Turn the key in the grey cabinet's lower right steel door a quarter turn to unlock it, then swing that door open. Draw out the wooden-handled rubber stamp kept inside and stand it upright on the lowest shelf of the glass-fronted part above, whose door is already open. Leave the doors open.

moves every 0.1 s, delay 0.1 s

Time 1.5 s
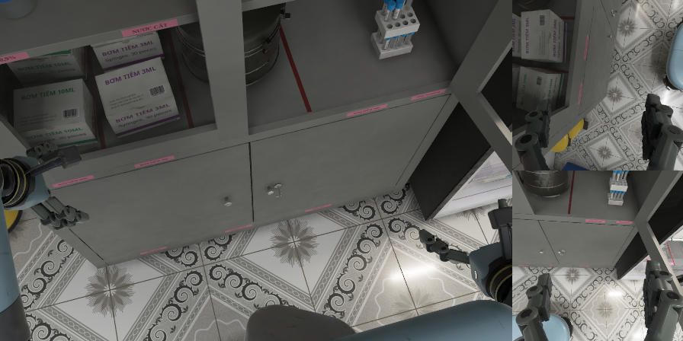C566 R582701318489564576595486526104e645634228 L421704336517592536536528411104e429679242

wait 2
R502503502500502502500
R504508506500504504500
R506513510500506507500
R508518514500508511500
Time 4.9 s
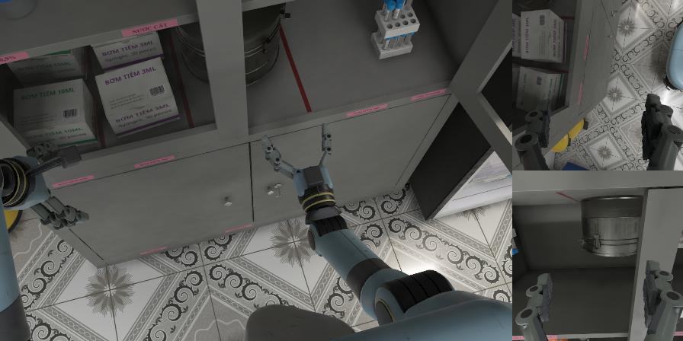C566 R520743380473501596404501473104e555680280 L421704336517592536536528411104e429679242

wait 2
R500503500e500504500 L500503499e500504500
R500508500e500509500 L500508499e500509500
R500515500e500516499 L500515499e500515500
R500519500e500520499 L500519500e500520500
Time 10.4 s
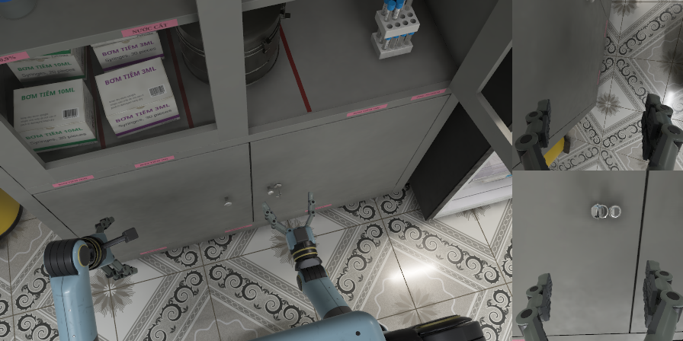C566 R520838379473502596404500473104e555777276 L421798335517592536536528411104e425774241

R500522500e500524498 L500521500e497523501
R501522500e500524499 L501521500e497523501
R500521500e500524498 L501521500e497523501
R500520500501500500500e500524498 L500521500e497523501
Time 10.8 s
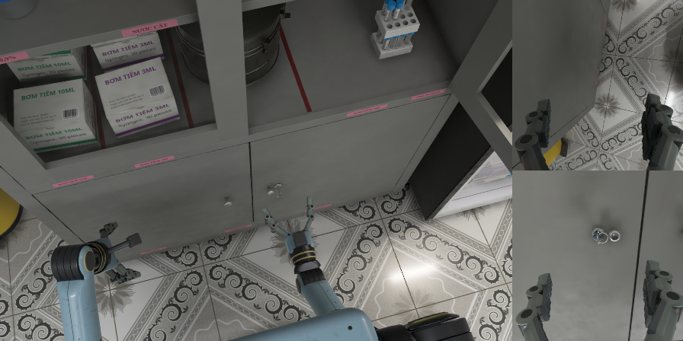C566 R520847379473502596404500473104e555786276 L421807335517592536536528411104e424783241

R500520500e500524497 L500521500e496523501
R500517501e501525494 L500518500e495523502
R500512501e501521492 L500512500e494519502
R500506501e500513495 L499507501e495512502
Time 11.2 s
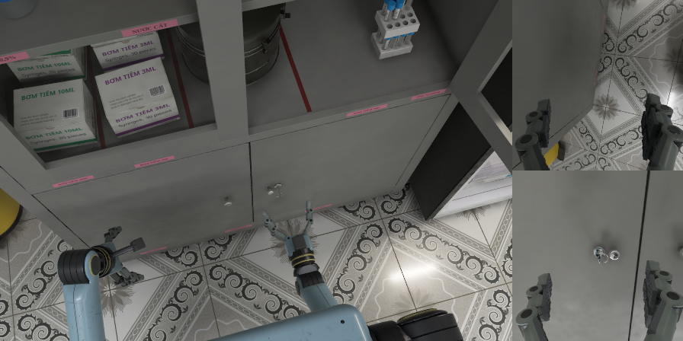C566 R520855379473501596404501473104e556796274 L421815335517592536536528411104e423792241

Re500505499 L500501501
hold
hold
hold
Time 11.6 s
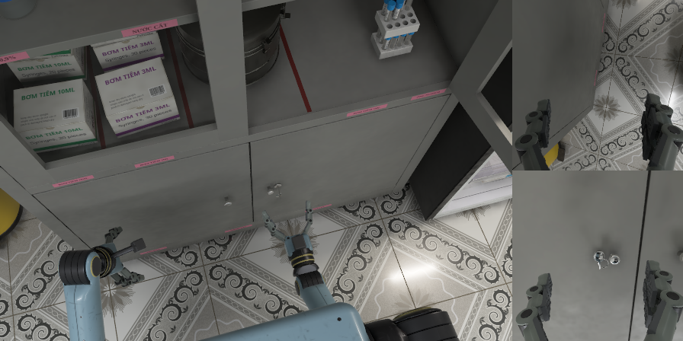C566 R520856380473501596404501473104e556799273 L421817336517592536536528411104e421795242

R500500500 L500501500
R500500500500500500460
R498500501501500501460
R495500504501501501460
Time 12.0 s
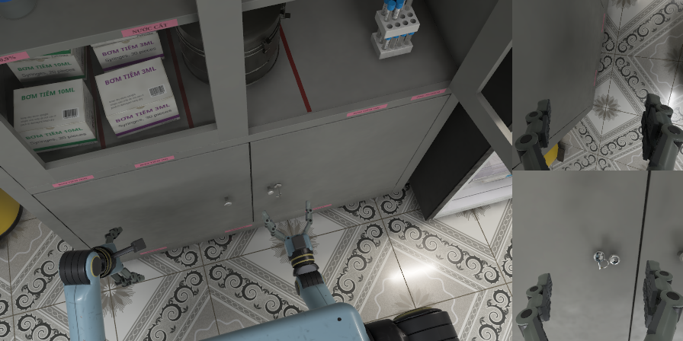C566 R520856380473501596404501473103e556799273 L421817336517592536536528411104e422795242

R494500507501501501460
R496500509500501500460
R497500510500500500460
R497500510500500500466
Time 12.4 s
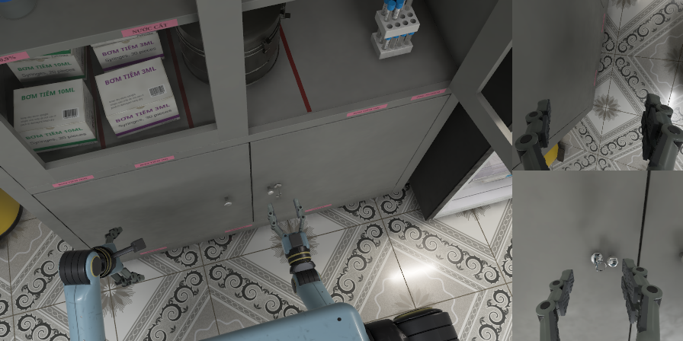C566 R518856382474500597403500474054e554799277 L421817336517592536536528411104e422795242

R497500510
R498500511
R498499511
R498499510
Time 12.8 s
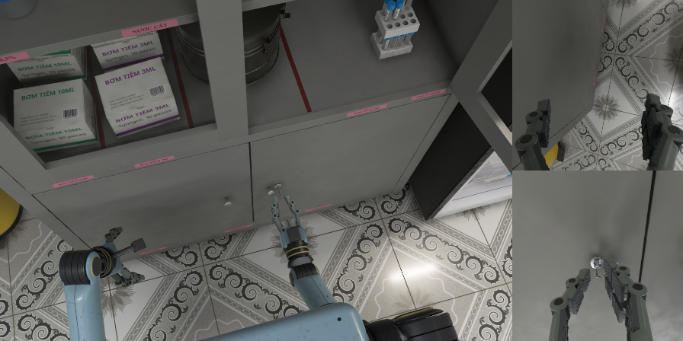C566 R516856386474499597403500474020e553798282 L421817336517592536536528411104e422795242

R498500507
hold
hold
hold
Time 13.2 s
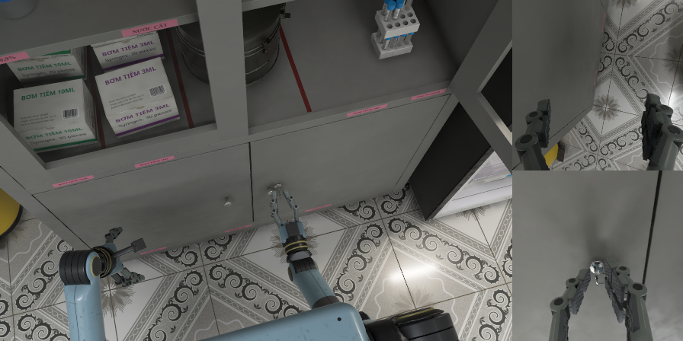C566 R516856389474500597403500474020e552798285 L421817336517592536536528411104e422795242

R500500500500500500480
hold
R500499500
hold
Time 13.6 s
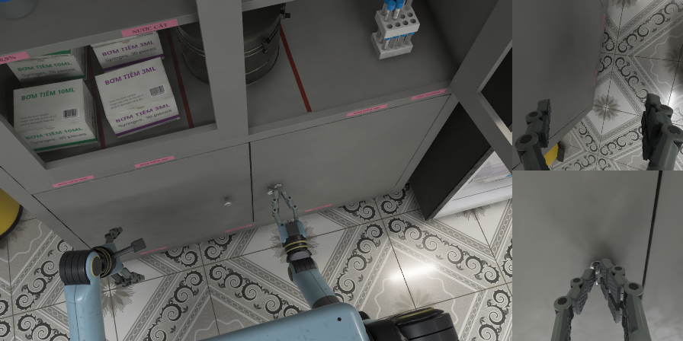C566 R516856390474500597403500474003e552798285 L421817336517592536536528411104e422795242

hold
hold
R500499499503500487500
R500499499507500472500
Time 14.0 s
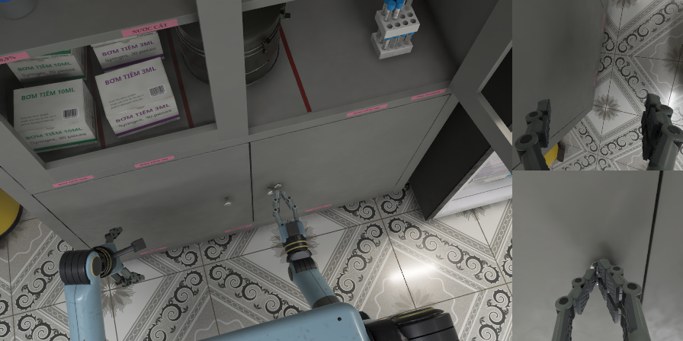C566 R516856389474500597403501474002e552798285 L421817336517592536536528411104e422795242

R499499499511499458500
R499499499513499450500
R499499499514500446500
R499500499514500445500
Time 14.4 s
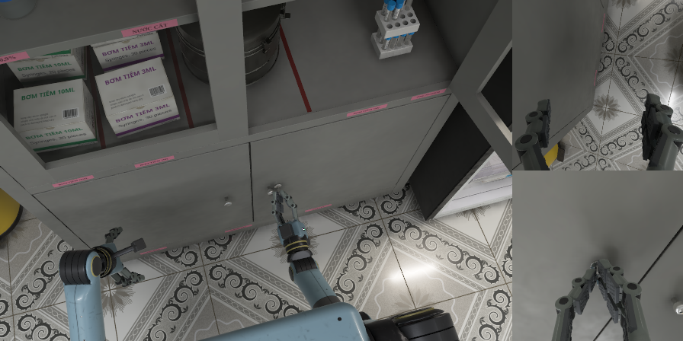C566 R516856390473500596420556478002e552798285 L421817336517592536536528411104e422795242

R499500499513500447500
R499500499513500449500
R499500499511500455500
R499500499509500463500
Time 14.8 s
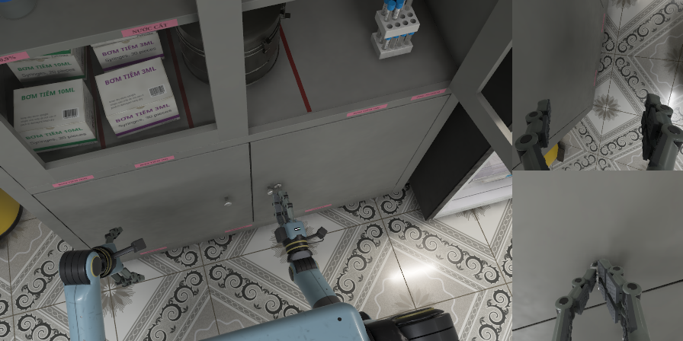C566 R516856390474499596475597494002e552798285 L421817336517592536536528411104e422795242

R499500499505500477500
hold
hold
hold
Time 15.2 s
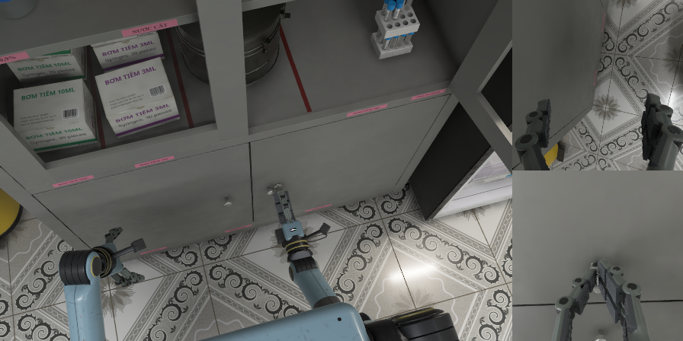C566 R516856390474500596500600500002e552798285 L421817336517592536536528411104e422795242

R499500496501499498500
R501500492501498498500
R503500486500496498500
R505501480500494499500
R509501473500492499500
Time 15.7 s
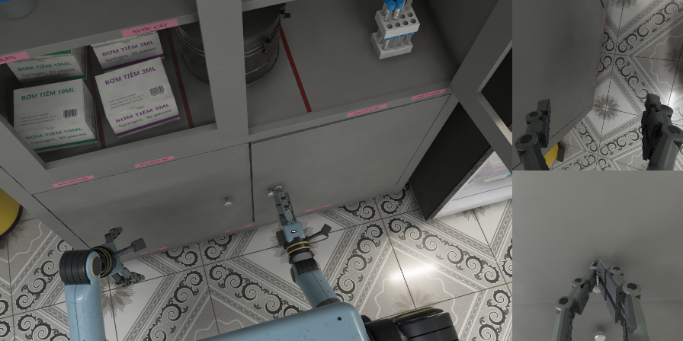C566 R517856388471500596501600500002e554798282 L421817336517592536536528411104e422795242

R512501467500491499500
R516501462500490499500
R518501461501489499500
R520501461501489499500
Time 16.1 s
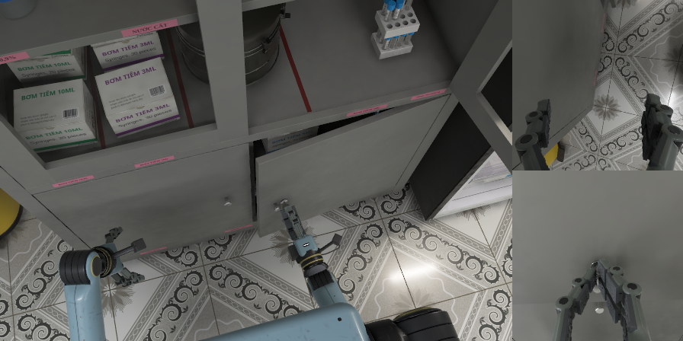C566 R522856376460500592500600500002e562800270 L421817336517592536536528411104e422795242

R522501461500489499500
R524501462500489498500
R525501463500489498500
R527501464500488499500
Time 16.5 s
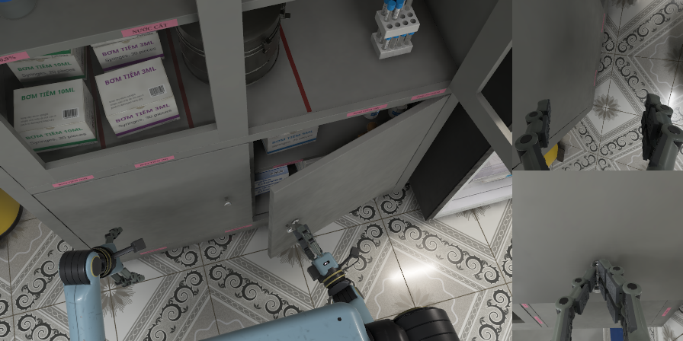C566 R531856362446500584500600500002e574799260 L421817336517592536536528411104e422795242

R527501466500489499500
R524501471501491499500
R519501478501493499500
R510501487500496499500
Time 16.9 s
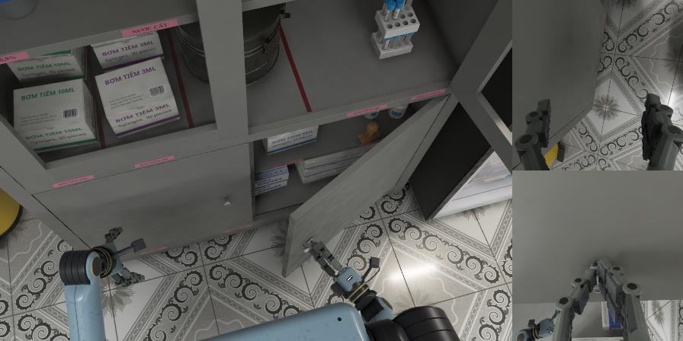C566 R542856349434500575500600501002e586796256 L421817336517592536536528411104e422795242

hold
hold
R500501498501500499510
R500501498501500499509
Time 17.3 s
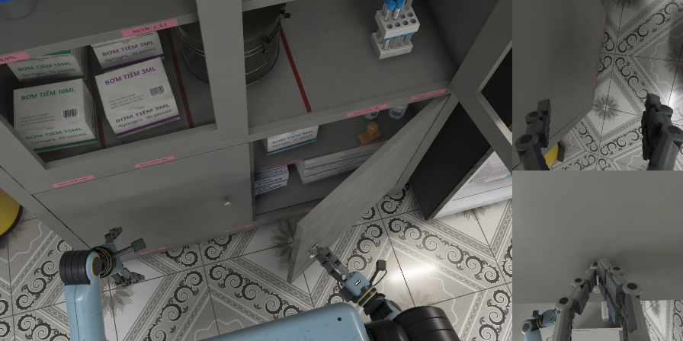C566 R544856347431500573500600500002e589795255 L421817336517592536536528411104e422795242

hold
R500500499
hold
R503500496
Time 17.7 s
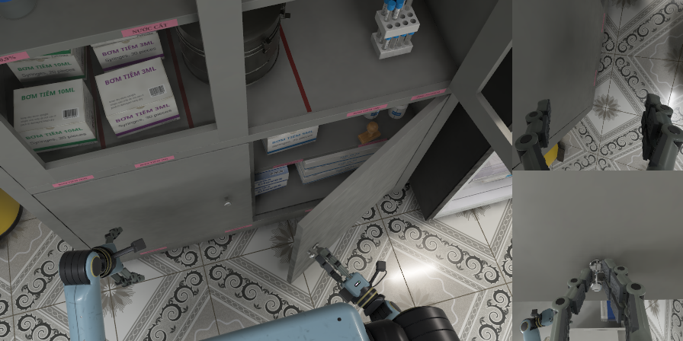C566 R544856346431500573501600501015e589795255 L421817336517592536536528411104e422795242

R507500492
R513500486
R515499484
R511500488
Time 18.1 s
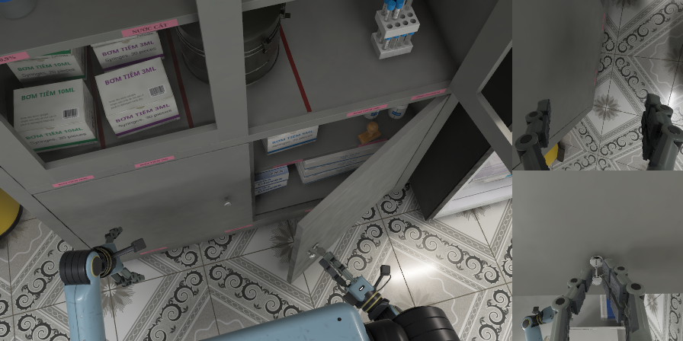C566 R548856342431500573501600501015e591794253 L421817336517592536536528411104e422795242

R505499495500500500500
hold
R500500500
hold
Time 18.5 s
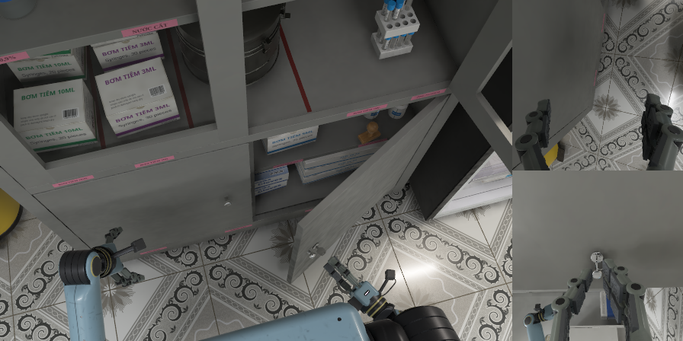C566 R550856340431500573501600501015e593793251 L421817336517592536536528411104e422795242

hold
R505478503503493501500
R511457506505486501500
R514443508507482501500
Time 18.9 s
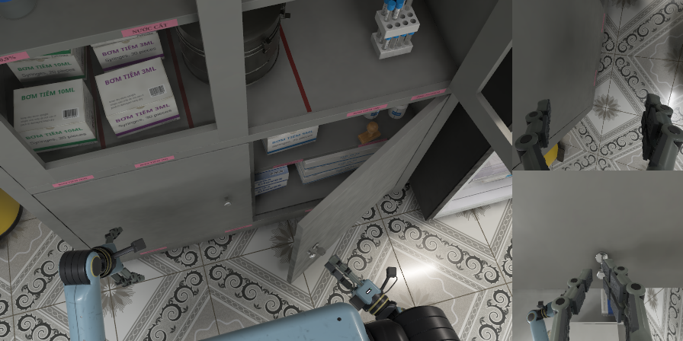C566 R550854341429499571501600502015e594792251 L421817336517592536536528411104e422795242

R514443507506482501500
R513443508506482502500
R512443508506482502500
R511442508505482502500
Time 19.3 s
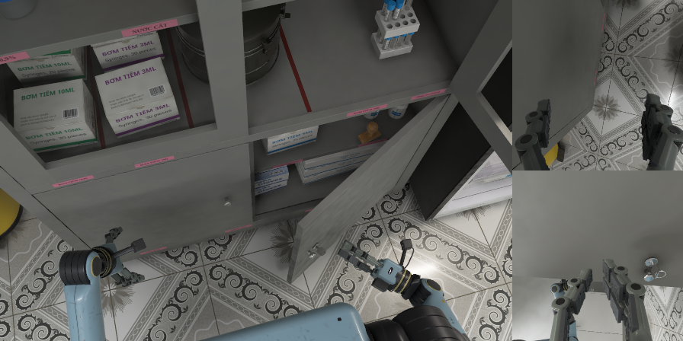C566 R556829344413492548497599511015e612784255 L421817336517592536536528411104e422795242

R510441508505482501500
R509442508504482501500
R508442509504482501500
R507442509504482500500
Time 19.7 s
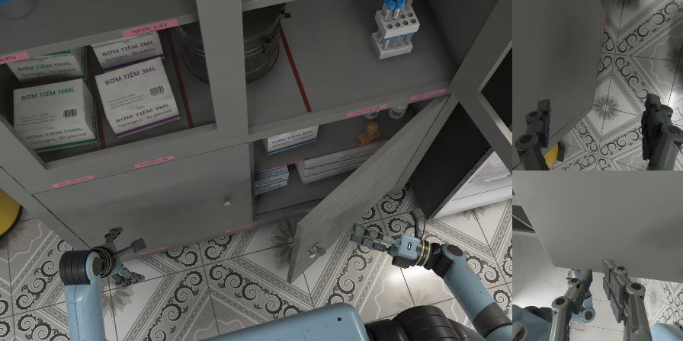C566 R560807347404490525493599515015e628773265 L421817336517592536536528411104e422795242

R505442510504483499500
R503442512503483498500
R501443513503484496500
R497444516504485494500
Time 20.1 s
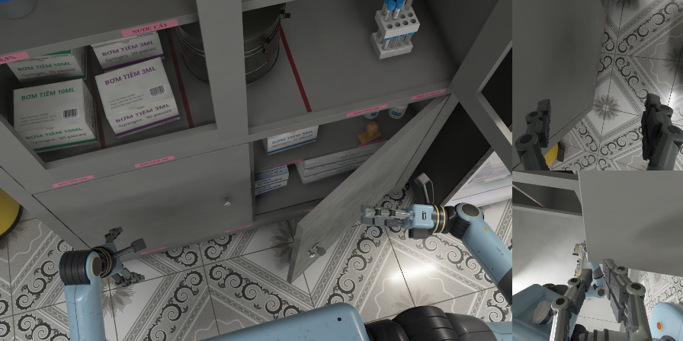C566 R562785352400492501492598518015e639759279 L421817336517592536536528411104e422795242

R493447518505486491500
R489454522506489488500
R485464524506492485500
R482477525507496483500
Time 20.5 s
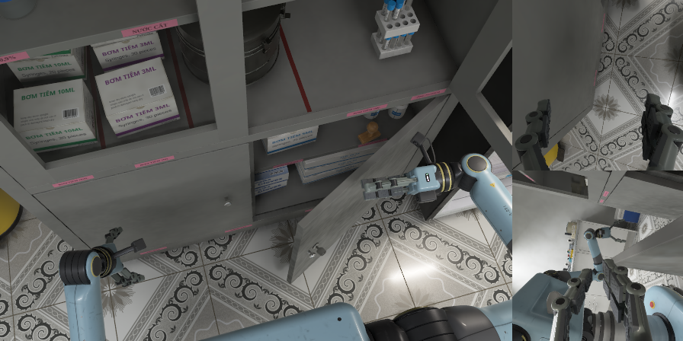C566 R559767358401504484501597523015e641750293 L421817336517592536536528411104e422795242

R481489525507499482500
R482500525507501482500
R482508524507502482500
R483515523507502481500
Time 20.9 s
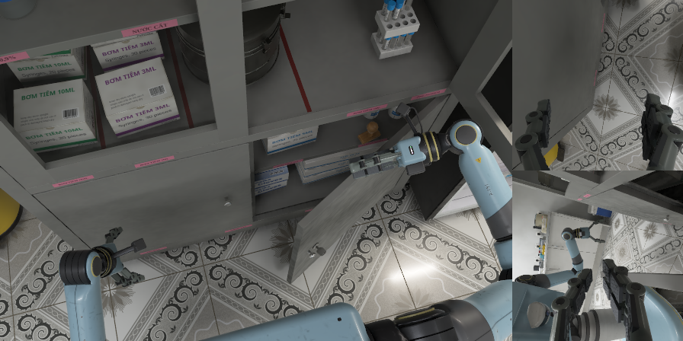C566 R551762369407533483526590534015e632758305 L421817336517592536536528411104e422795242

R484520521507503481500
R487525519506504481500
R490529515505504481500
R493533512505504480500
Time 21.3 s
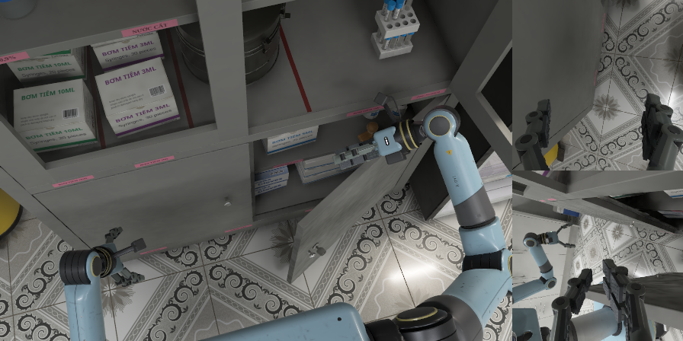C566 R545771377418557490549577540015e619768314 L421817336517592536536528411104e422795242

R497535508505504480500
R502532503504505480500
R507527497503505480500
R513520490503506480500
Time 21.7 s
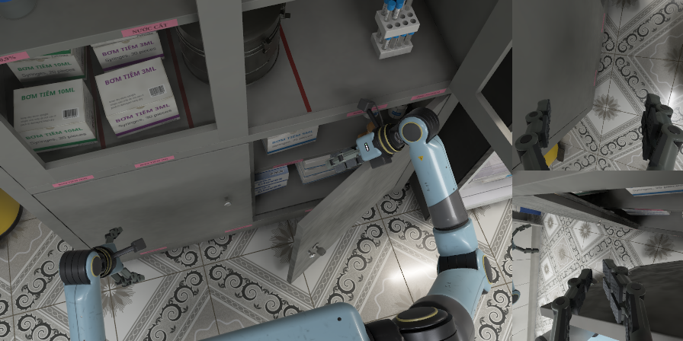C566 R544784380436577499570559541015e608775315 L421817336517592536536528411104e422795242

R519516484502507481500
R524513477501508482500
R527512472500509482500
R530511468500510483500
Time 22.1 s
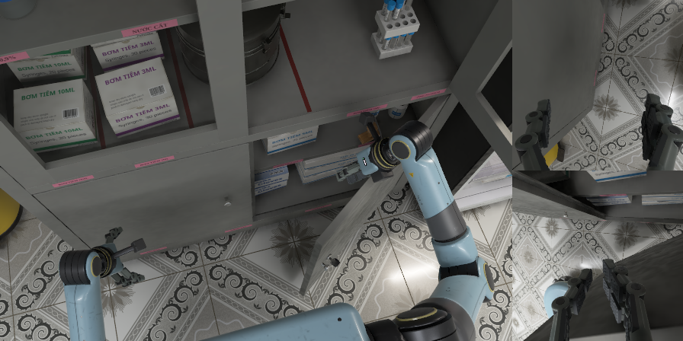C566 R553789374459591506586536535015e609777312 L421817336517592536536528411104e422795242

R532510465500511484500
R536509465499511484500
R539507468498510483500
R541509472497509483500
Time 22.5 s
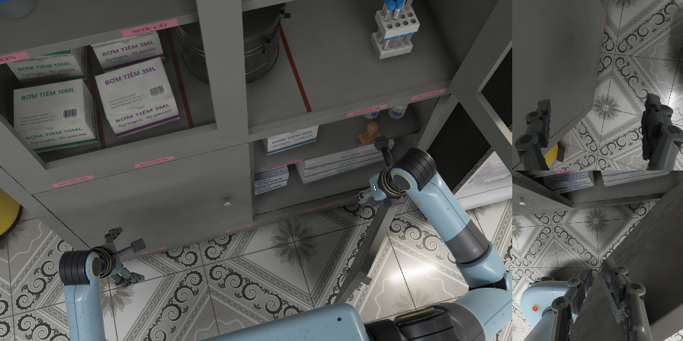C566 R566793361483598511597514522015e622772302 L421817336517592536536528411104e421795242

R542510475497509482500
R544513477497509482500
R545515480497508483500
R545518482497507483500
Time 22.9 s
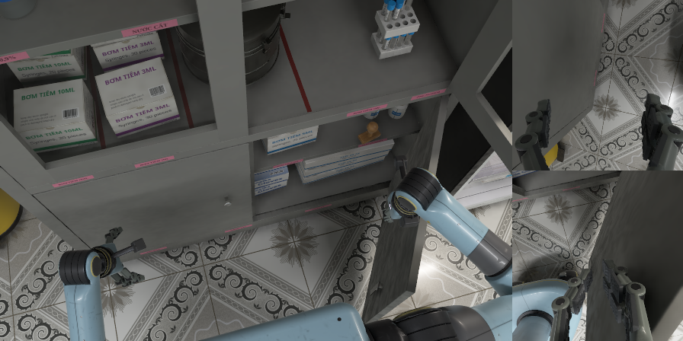C566 R583798351509599508599491510015e634760295 L421817336517592536536528411104e422795242

R544520485498506484500
R542522488499505486500
R541523491499505488500
R535521494500504491500
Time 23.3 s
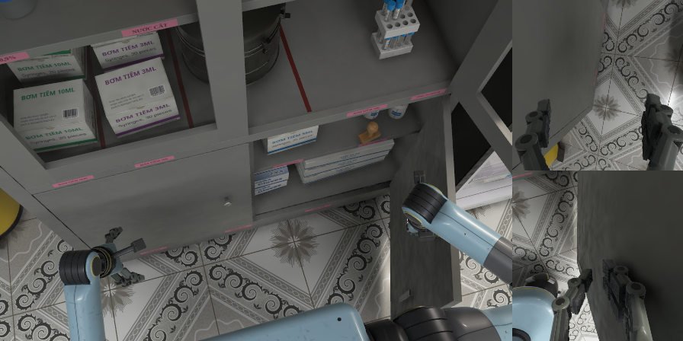C566 R601806346530595505595470502015e642749291 L421817336517592536536528411104e422795242

R529518497501503493500
R522514498502501495500
R517513498501501496500
R510507499
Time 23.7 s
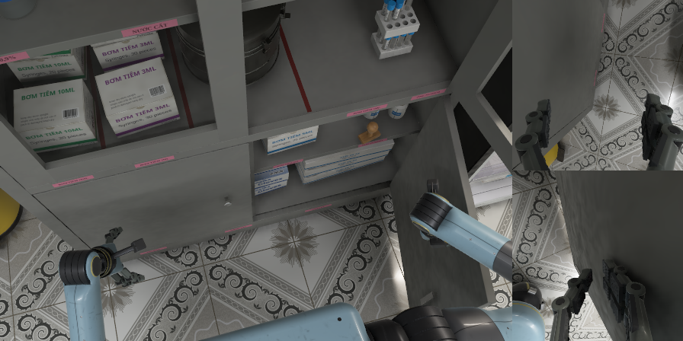C566 R612813345538592505592462498015e645742289 L421817336517592536536528411104e422795242

R504503500
hold
hold
R498507496503500501500
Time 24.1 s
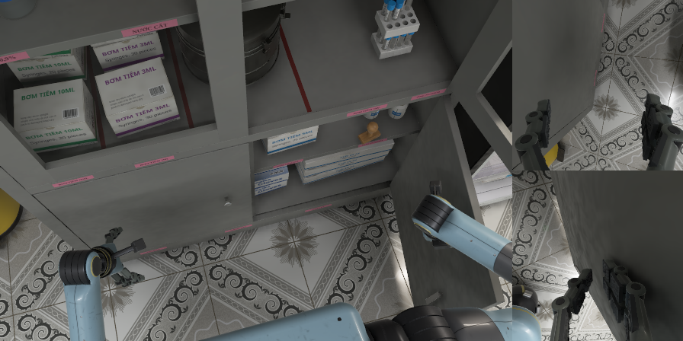C566 R614815345540592505592460498015e646742288 L421817336517592536536528411104e422795242

R494515493505499503500
R482522490508497507500
R469523490510495512500
R460520491511494514500
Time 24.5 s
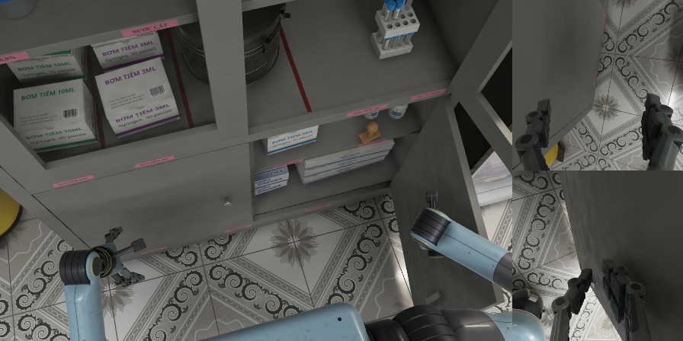C566 R609821342534593513594467497015e646742285 L421817336517592536536528411104e422795242

R457515495511493515500
R455511500511492516500
R455508505511491516500
R454504513511490515500
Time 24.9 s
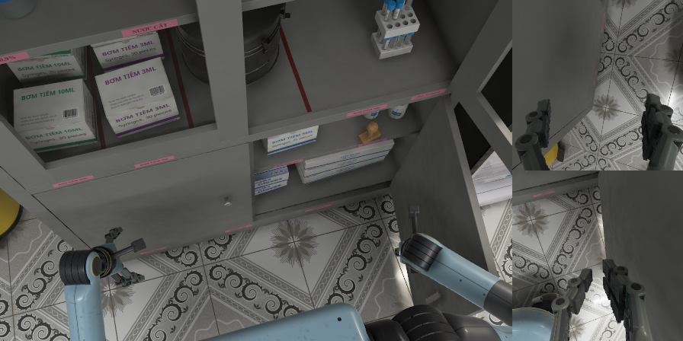C566 R593827340512595529599487503015e644750274 L421817336517592536536528411104e422795242

R455501522512490514500
R459496535513490511500
R465491544514491509500
R472486551514492507500
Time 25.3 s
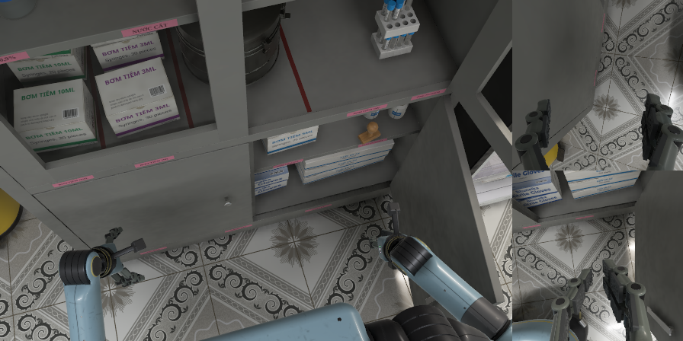C566 R575827350491589544599502516015e634767264 L421817336517592536536528411104e422795242

R479483554514493504500
R485481556514494502500
R488480556515495501500
R491479556515496501500
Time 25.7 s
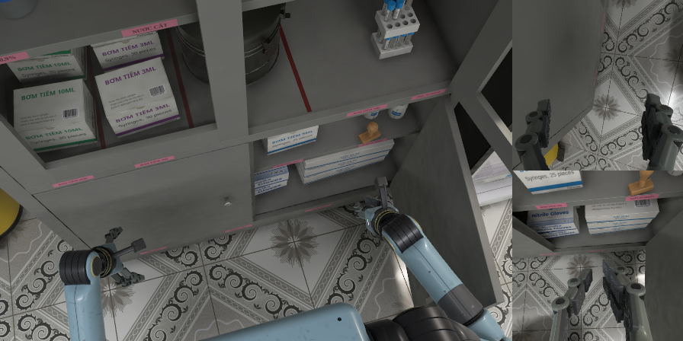C566 R567821371481579558597504525015e622779270 L421817336517592536536528411104e422795242

R493477556514496501500
R494476556514496500500
R495477552513497499500
R497485534509499499500
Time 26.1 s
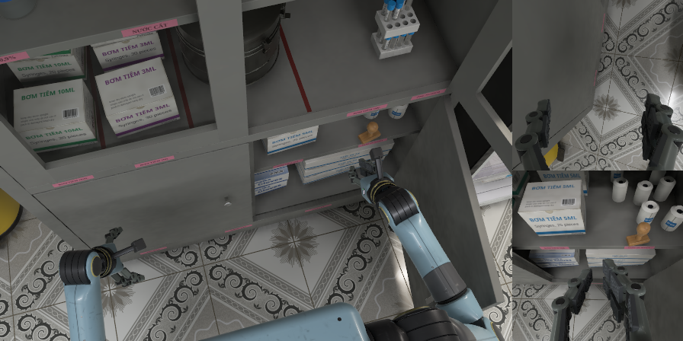C566 R564813390477568570595501531015e613785281 L421817336517592536536528411104e422795242

R500493515
hold
R501499500501500500500
hold
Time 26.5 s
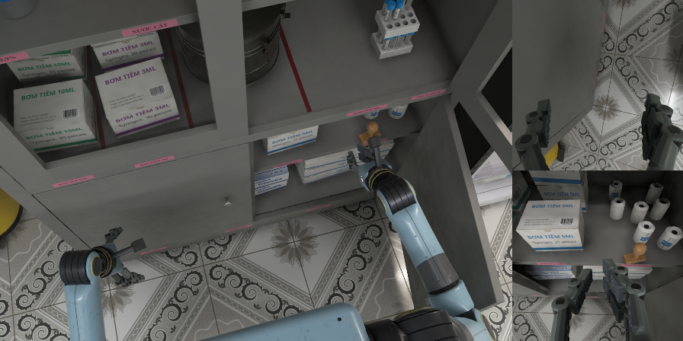C566 R563810399477563574595498531015e609787286 L421817336517592536536528411104e422795242

hold
hold
R510516513497504500533
R521531526493507500500
R530538533491509499500
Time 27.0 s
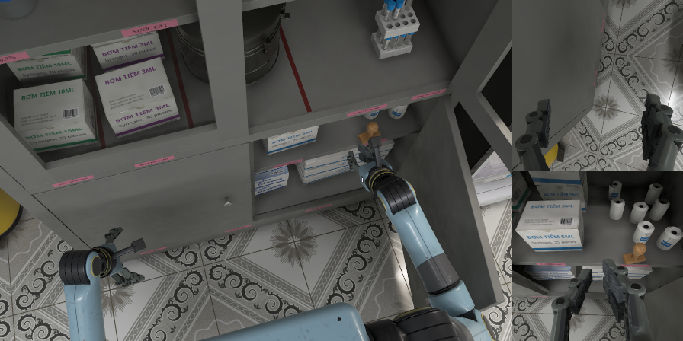C566 R563810399477562575595498531015e608787286 L421817336517592536536528411104e422795242

R533533533491509498500
R533530536491509498500
R530526537492509498500
R519516525495506499500
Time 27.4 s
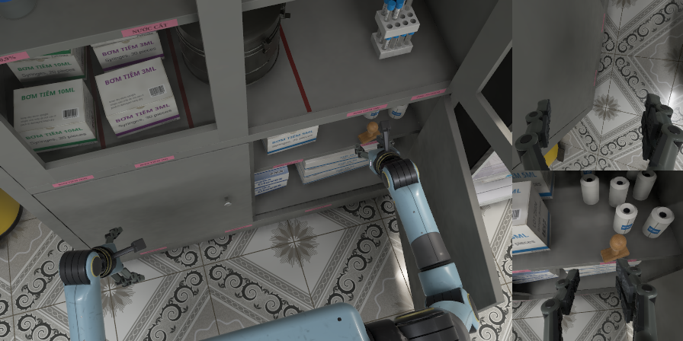C566 R576826415487572568598499519048e602787299 L421817336517592536536528411104e422795242

hold
hold
hold
hold
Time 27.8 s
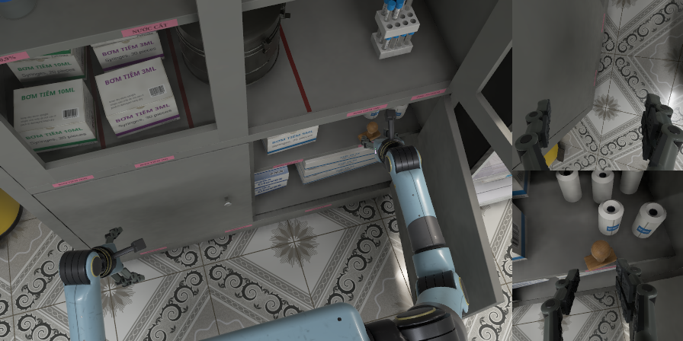C566 R581830421491575565599499514048e598786305 L421817336517592536536528411104e422795242

R501504508498501500500
R502508516497501500500
R501510520497501500500
R500509517497501500500
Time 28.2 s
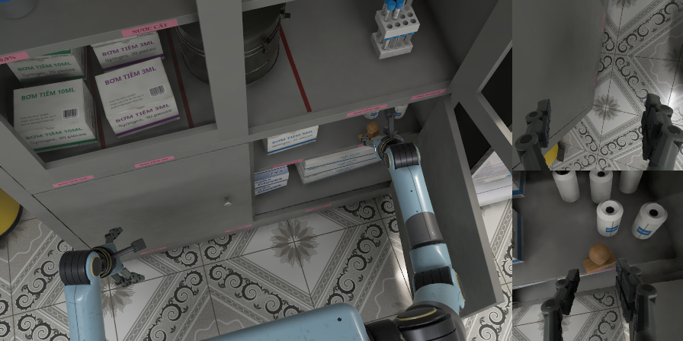C566 R581832424492577564599499513048e596786309 L421817336517592536536528411104e422795242

R499508515498501500500
R499507514498501500500
R499507513498501500500
R499505512
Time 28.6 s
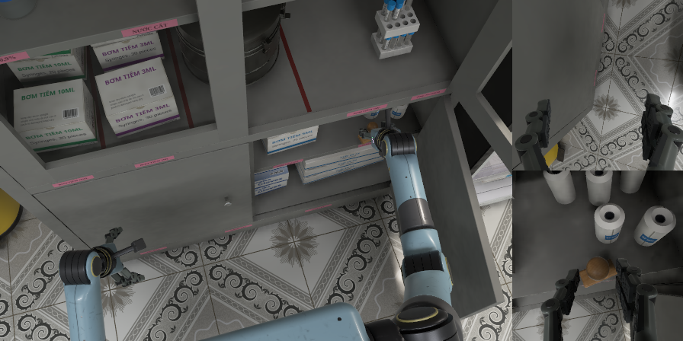C566 R581836431493579561599500512048e590783317 L421817336517592536536528411104e422795242

R499503507
R499501502
R500499500500500500500
hold
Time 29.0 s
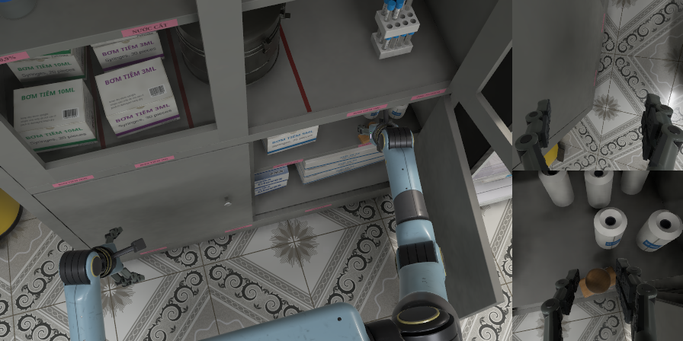C566 R580837434493580560599500512048e588781321 L421817336517592536536528411104e422795242

hold
R500500499500500500460
R500500499500500500460
R500499500500500500460
R500499500500500500465
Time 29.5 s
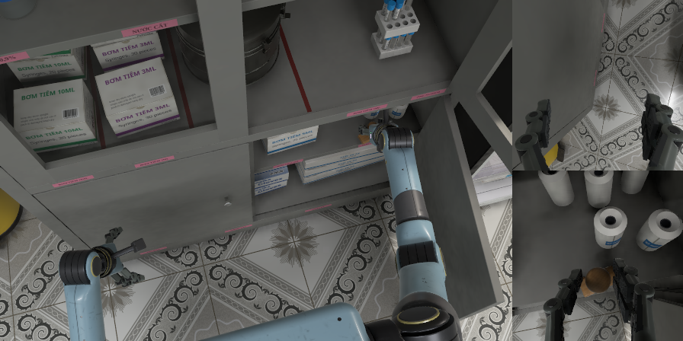C566 R581837434493580560599500512035e588781321 L421817336517592536536528411104e422795242

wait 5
R500499500
hold
R500498500
hold
